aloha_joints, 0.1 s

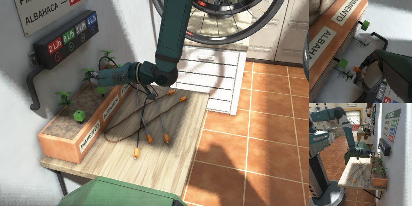R joints -8 73 97 -74 -77, 721 66 171, 86 -47 -21, 50 86 12, 1, tips 18 33 107, 19 54 109, 6 45 63. Torso joints 815. Base. Camera 218 724 619, 34 -74 -58, -91 -41 -2
[-0.144, 1.279, 1.691, -1.299, -1.344, 0.01, 0.018, 0.033, 0.107, 0.019, 0.054, 0.109, 0.006, 0.045, 0.063, 0.815, 0.000, 0.000, 0.000]

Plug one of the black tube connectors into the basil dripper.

[-0.144, 1.284, 1.686, -1.299, -1.344, 0.00, 0.019, 0.044, 0.101, 0.021, 0.040, 0.100, 0.006, 0.045, 0.063, 0.815, 0.000, 0.000, 0.000]
